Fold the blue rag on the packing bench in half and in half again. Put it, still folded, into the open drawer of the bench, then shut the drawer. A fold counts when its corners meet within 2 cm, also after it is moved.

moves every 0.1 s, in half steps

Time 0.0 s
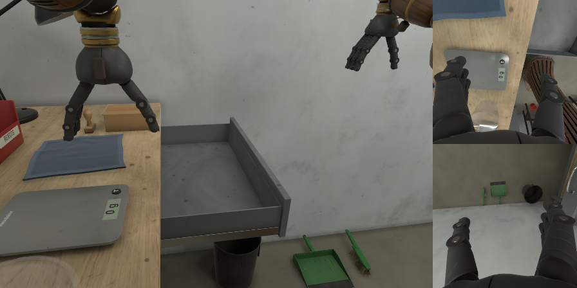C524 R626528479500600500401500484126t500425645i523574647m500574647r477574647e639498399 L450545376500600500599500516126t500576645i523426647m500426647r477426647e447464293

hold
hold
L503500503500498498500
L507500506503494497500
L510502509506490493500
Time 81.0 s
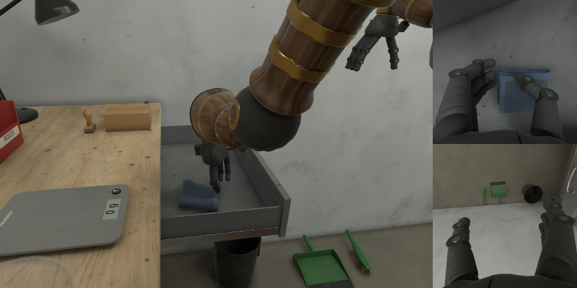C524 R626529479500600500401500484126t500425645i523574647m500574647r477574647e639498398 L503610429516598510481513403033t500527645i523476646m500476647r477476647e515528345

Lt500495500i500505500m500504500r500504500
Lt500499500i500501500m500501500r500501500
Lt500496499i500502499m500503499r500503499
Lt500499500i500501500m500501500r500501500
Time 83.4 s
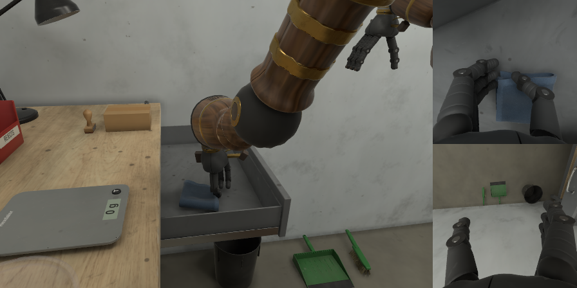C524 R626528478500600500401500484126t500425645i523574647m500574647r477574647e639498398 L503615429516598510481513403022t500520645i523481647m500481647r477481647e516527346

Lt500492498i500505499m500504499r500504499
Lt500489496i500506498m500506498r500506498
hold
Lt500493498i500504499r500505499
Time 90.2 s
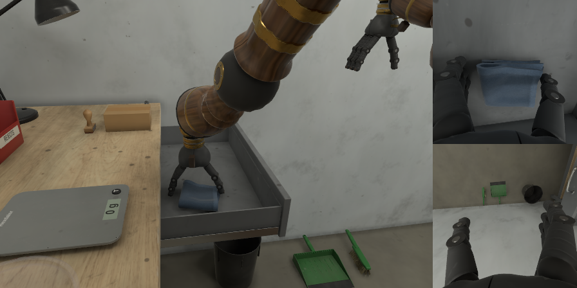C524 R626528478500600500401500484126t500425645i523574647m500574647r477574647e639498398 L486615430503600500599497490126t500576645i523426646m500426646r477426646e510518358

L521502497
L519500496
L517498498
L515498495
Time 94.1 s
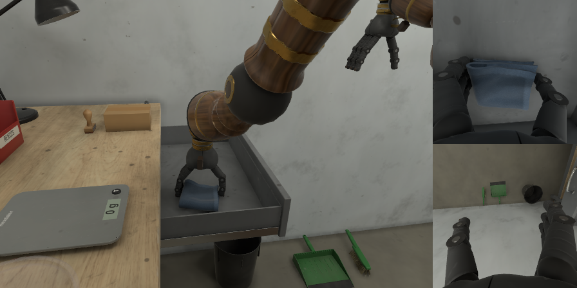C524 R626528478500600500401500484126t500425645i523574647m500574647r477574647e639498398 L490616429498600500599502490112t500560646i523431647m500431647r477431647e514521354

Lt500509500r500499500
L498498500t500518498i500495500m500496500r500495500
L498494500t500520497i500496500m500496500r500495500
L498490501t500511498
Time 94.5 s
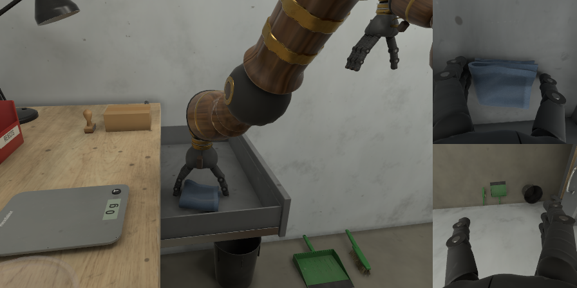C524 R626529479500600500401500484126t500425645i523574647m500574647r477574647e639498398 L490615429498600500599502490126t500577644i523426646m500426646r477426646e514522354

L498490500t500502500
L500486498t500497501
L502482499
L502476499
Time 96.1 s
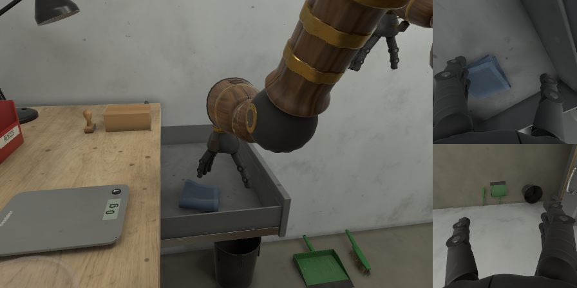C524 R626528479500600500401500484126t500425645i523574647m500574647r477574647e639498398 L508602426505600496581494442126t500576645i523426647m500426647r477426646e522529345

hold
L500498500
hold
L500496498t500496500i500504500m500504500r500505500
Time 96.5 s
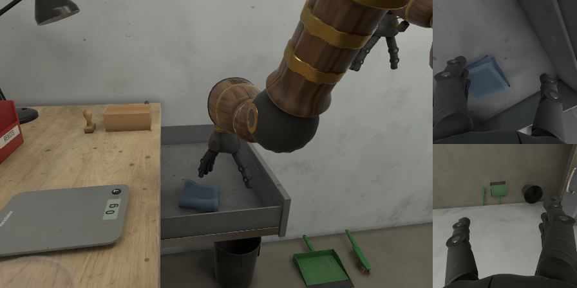C524 R626528479500600500401500484126t500425645i523574647m500574647r477574647e639498398 L508602426505600496581494442126t500576645i523426647m500426647r477426646e522529345

L502476499499494496500t500488500i500512500m500512500r500513500
L504452499496486489500t500488500i500512500m500512500r500512500
L506436499497482487500t500490500i500511500m500511500r500511500
L506432499497480485500t500493500i500511500m500511500r500511500
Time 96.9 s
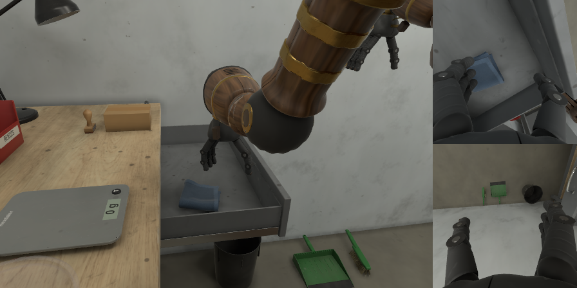C524 R626529479500600500401500484126t500425645i523574647m500574647r477574647e639498398 L509593426511599496585488449107t500564645i523439647m500439647r477439647e520529345

L508432500495478485500t500494500i500511500m500511500r500512500
L514432501495478485500t500494500i500511500m500511500r500511500
L528444502496476483500t500493499i500511500m500511500r500511500
L546458505496476483500t500492499i500511500m500511500r500512500
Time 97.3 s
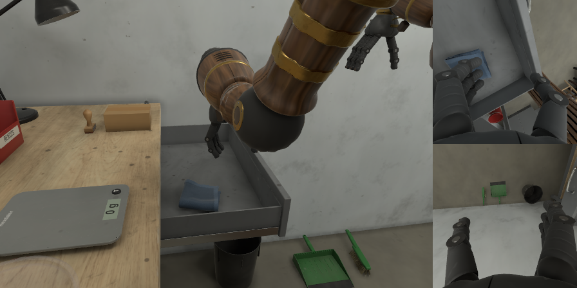C524 R626528479500600500401500484126t500425645i523574647m500574647r477574647e639498398 L514578426526597496591475467084t500556645i523454647m500454647r477455647e517528345

L560476506496478483500t500491500i500511500m500511500r500512500
L566492507495480485500t500491500i500512500m500512500r500512500
L568500506495480485500t500490500i500512500m500512500r500512500
L570500506497482485500t500490500i500506500m500506500r500505500
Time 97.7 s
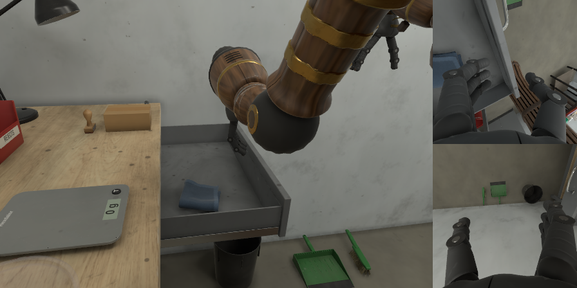C524 R626528479500600500401500484126t500425645i523574647m500574647r477574647e639498398 L529576428537593498591463482061t500546645i523467647m500467647r477469647e522529345

L568500508497482487500t500490500i500506500m500506500r500505500
L568500508497480487500t500489500
L568500506497480487500t500488500
L568502506497482487500t500498499i500503499m500503499r500502499
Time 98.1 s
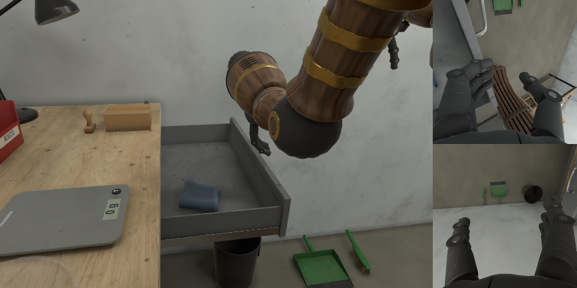C524 R626528479500600500401500484126t500425645i523574647m500574647r477574647e639498398 L542576430545589502589455494047t500536645i523471647m500471647r477471647e530530344

L568502508497482485500t500496499i500504499m500504499r500504499
L568502508499480485500i500501500m500501500r500501500
L566510507499482487500t500494499i500502500m500502500r500502500
L558524505496484489500t500497500i500499500m500499500r500498500
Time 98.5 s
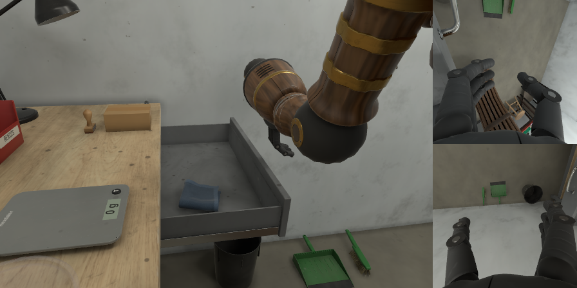C524 R626528479500600500401500484126t500425645i523574647m500574647r477574647e639498398 L559578432554584507583446509040t500531644i523473647m500473647r477474646e538531343

L540544503498488491500t500498500i500501500m500501500r500501500
L520560501i500498500m500499500r500498500
L504566499500498498500m500499500
L494566499
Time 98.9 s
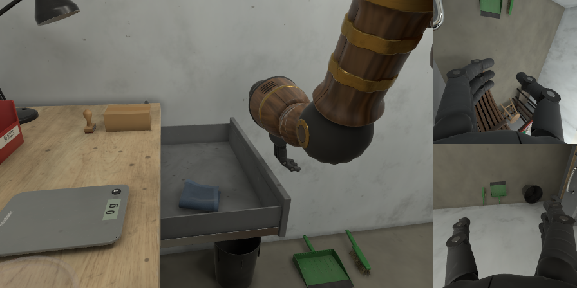C524 R626528479500600500401500484126t500425645i523574647m500574647r477574647e639498398 L563591432556582509581443513040t500530644i523472646m500473646r477472646e540531342

L480560497m500499500
L468546495
L463526493
L463508493
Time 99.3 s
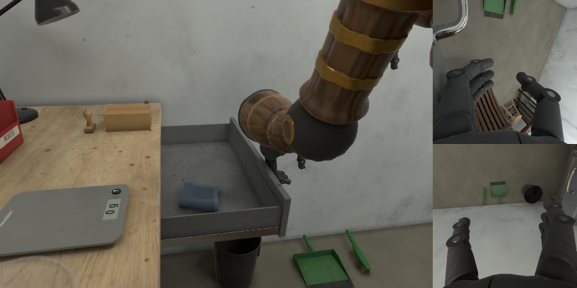C524 R626529479500600500401500484126t500425645i523574647m500574647r477574647e639498398 L557599431557582509581443513040t500530644i523472646m500472646r477473646e535531343

L461502493500500510500
L453504491500504518500
L447506490500506527500
L437508489500506533500
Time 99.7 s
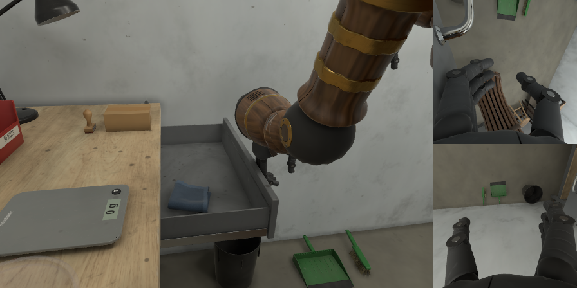C524 R626529479500600500401500484126t500425645i523574647m500574647r477574647e639498398 L547601429543590508589456511040t500530644i523472646m500472646r477474646e533532342

L433506488502506535500
L431506488502506537500r500497500
L430508490500506537500r500495501
L429508489500508537500m500499500
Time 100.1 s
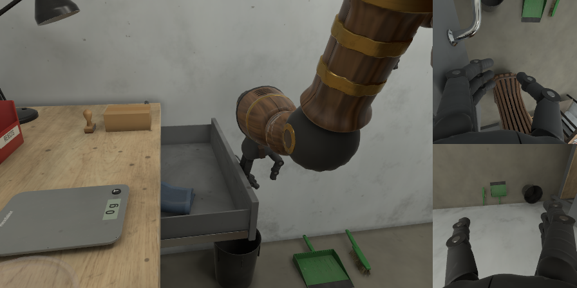C524 R626528479500600500401500484126t500425645i523574647m500574647r477574647e639498398 L533604427519598507598480507040t500530644i523472646m500472646r477475647e534533339

L427508489500508537500r500494501
L427508489502506537500r500493500
L427508489502506537500r500493500
L425508487500508537500r500493500
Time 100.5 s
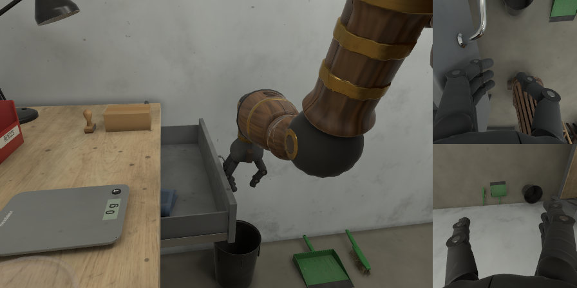C524 R626529479500600500401500484126t500425645i523574647m500574647r477574647e639498398 L518607425493599507600507502041t500530644i523472646m500472647r477474647e534534337

L423508486500508537500r500492500
L423508488502506537500
L423508488502506537500
L421510486500506537500r500493499
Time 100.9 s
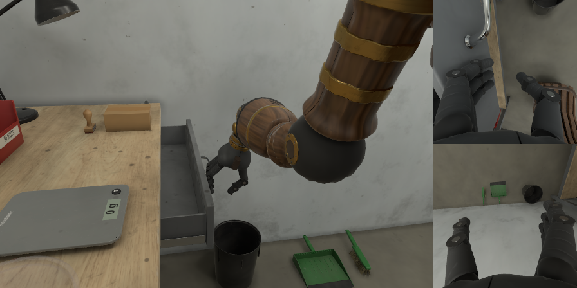C524 R626529479500600500401500484126t500425645i523574647m500574647r477574647e639498398 L503609422467594508594533498041t500530644i523472646m500472647r477474646e534534335

L421510486500508537500
L421510486502508537500
L423510486502506537500r500489501
L423512488502506537500r500488502
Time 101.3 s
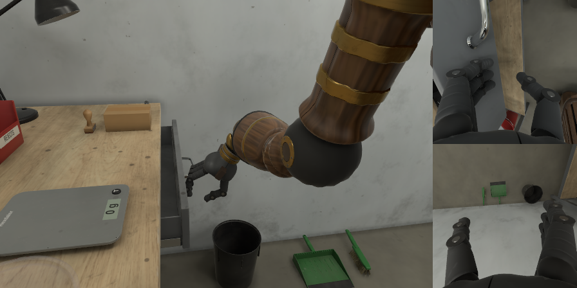C524 R626529479500600500401500484126t500425645i523574647m500574647r477574647e639498398 L487612420444582511582557494041t500530644i523472646m500472647r477475645e532535333

L425512488502506537500r500488502
L427510489500506537500r500488502
L430510490500506535500
L434510491501506531500r500488502
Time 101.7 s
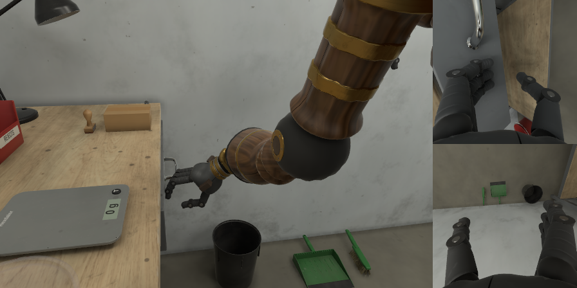C524 R626528479500600500401500484126t500425645i523574647m500574647r477574647e639498398 L474614417427567513567574491041t500530644i523472646m500472647r477473646e529534335

L447508492502506527500
L460504495501506521500
L476502498
hold
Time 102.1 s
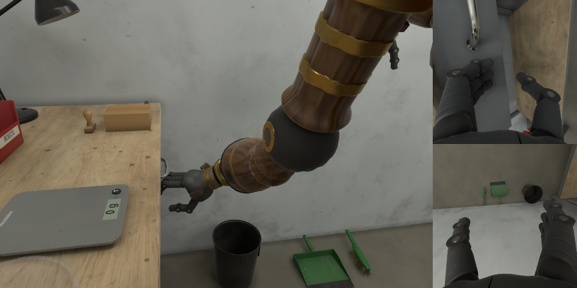C524 R626529479500600500401500484126t500425645i523574647m500574647r477574647e639498398 L466616416419556516555583490041t500530644i523472646m500472647r477471646e527532339

L494496501
Lr500491502
Lr500492502
L490498500
L486498499
L482498498r500492502
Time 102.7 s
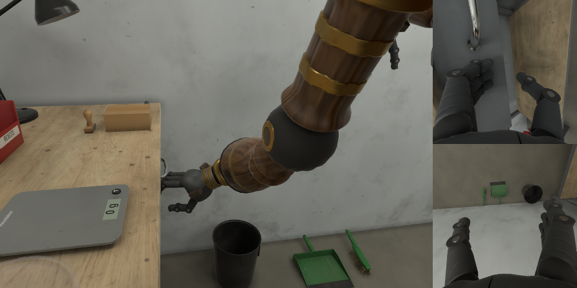C524 R626528479500600500401500484126t500425645i523574647m500574647r477574647e639498398 L466615416419556516555583490041t500530644i523472646m500472647r477471647e526532339

L480498497
L480498497
L482498498
L482498498
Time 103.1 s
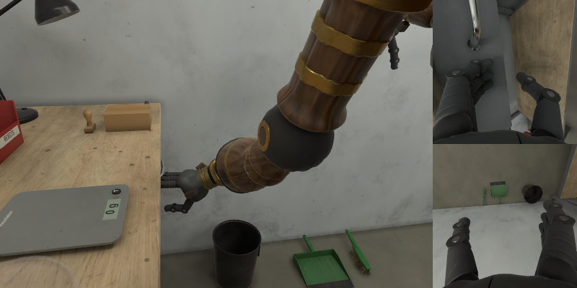C524 R626528479500600500401500484126t500425645i523574647m500574647r477574647e639498398 L463615416419556516555583490041t500530644i523472646m500472647r477471647e525532339

L482498498
L484498498r500493501
L486498499r500497500
L490498498r500505499
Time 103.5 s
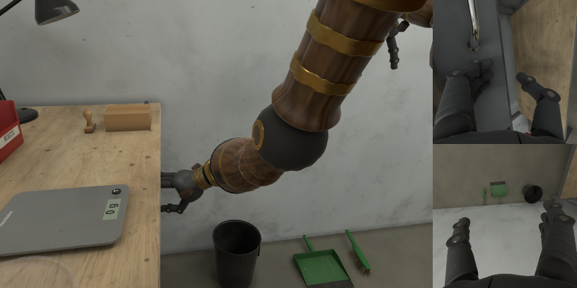C524 R626528479500600500401500484126t500425645i523574647m500574647r477574647e639498398 L460615415419556516555583489041t500530644i523472646m500472647r477466648e523532339

L488498497r500505499
L486500497r500505499
L484500496
L484502496
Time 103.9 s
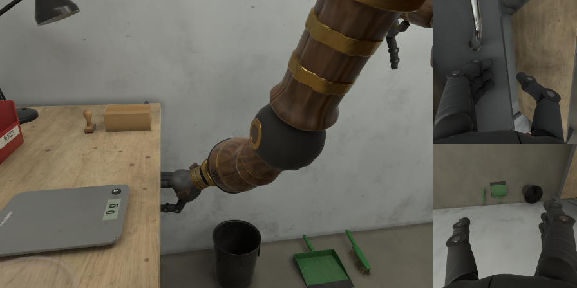C524 R626529479500600500401500484126t500425645i523574647m500574647r477574647e639498398 L458615415419556516555583489041t500530644i523472646m500472647r477475645e522532339

L482502496
L481502495r500496502
L477502493500500500500r500494502
L498502500r500492503
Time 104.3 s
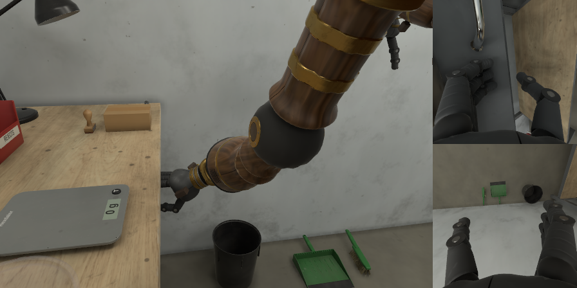C524 R627529479500600500401500484126t500425645i523574647m500574647r477574647e639498398 L457614415418555516554583489041t500530644i523472646m500472647r477480644e521532339

L500504498r500490503
Lr500488504
Lr500489503
Lr500488503
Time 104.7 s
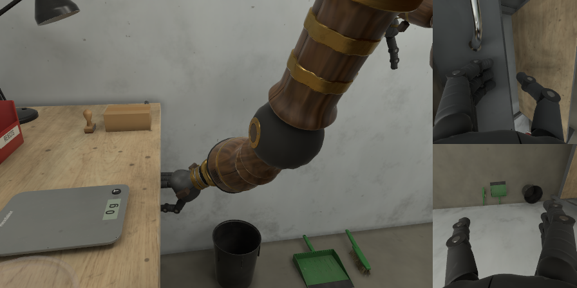C524 R626529479500600500401500484126t500425645i523574647m500574647r477574647e639498398 L458615415418555516554583489041t500530644i523472646m500472647r477476646e522532339

Lr500487503
L499498498
L516494500r500486502
L540488505r500487502
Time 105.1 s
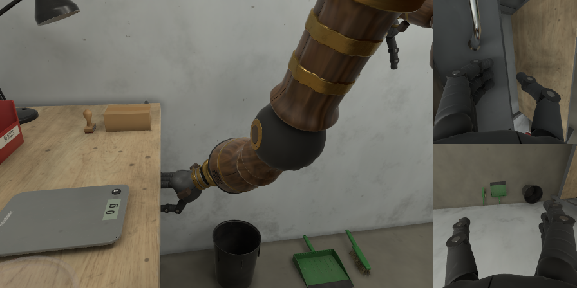C524 R626529479500600500401500484126t500425645i523574647m500574647r477574647e639498398 L458615415418556516555583489041t500530644i523472646m500472647r477473647e523532338

L565486511r500493500
L581484513r500505499
L589480515r500508498
L581482513r500508498
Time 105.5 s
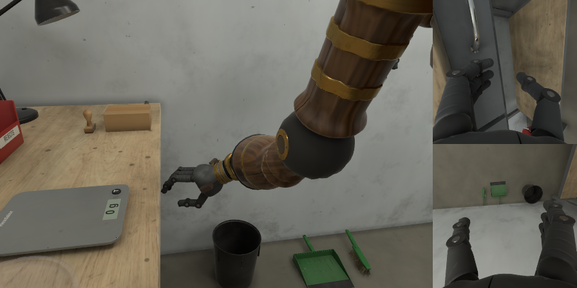C524 R626529479500600500401500484126t500425645i523574647m500574647r477574647e639498398 L475611418418556516555583489041t500530644i523472646m500472647r477468647e533534336

L548488507r500504499
L514496501r500502500
L500500500
hold
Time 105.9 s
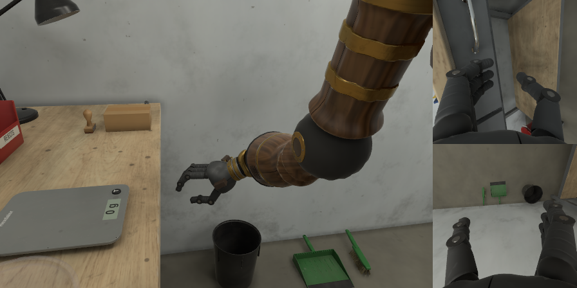C524 R626528479500600500401500484126t500425645i523574647m500574647r477574647e639498398 L481610419418555516554583489041t500530644i523472646m500472647r477471646e537534336

hold
hold
hold
hold
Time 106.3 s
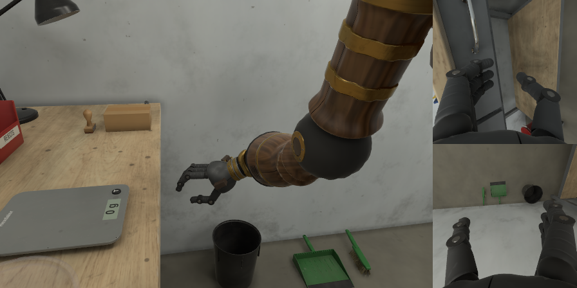C524 R626528479500600500401500484126t500425645i523574647m500574647r477574647e639498398 L482610419418555516554583489041t500530644i523472646m500472647r477472647e537534336

hold
hold
hold
hold
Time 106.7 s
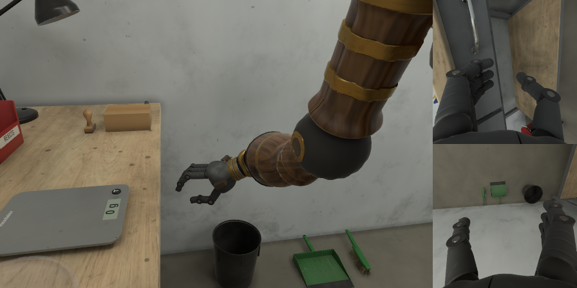C524 R626528479500600500401500484126t500425645i523574647m500574647r477574647e639498398 L481610419418556516554583489041t500530644i523472646m500472647r477472647e536534336

hold
hold
hold
hold
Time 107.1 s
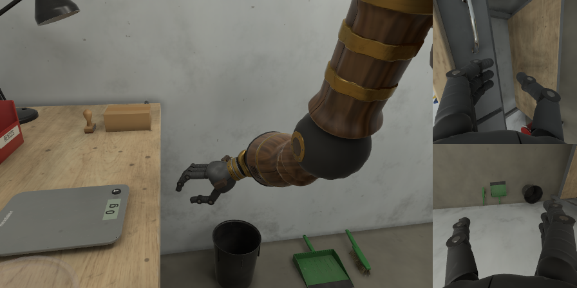C524 R626528479500600500401500484126t500425645i523574647m500574647r477574647e639498398 L481610419418556516554583489041t500530644i523472646m500472647r477472647e536534336

done
